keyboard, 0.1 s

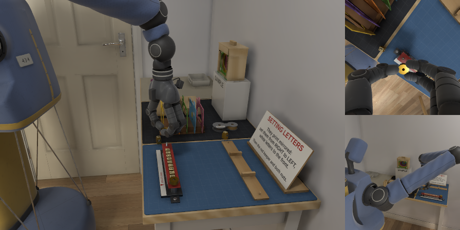R -25 393 741, 2 100 0, 67 -1 -74, 12, tips 0 -19 159, 15 16 160, -15 15 160. Base. Camera 481, 0 41 91, 100 0 0

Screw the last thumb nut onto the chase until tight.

> d1 f2 w1 x12
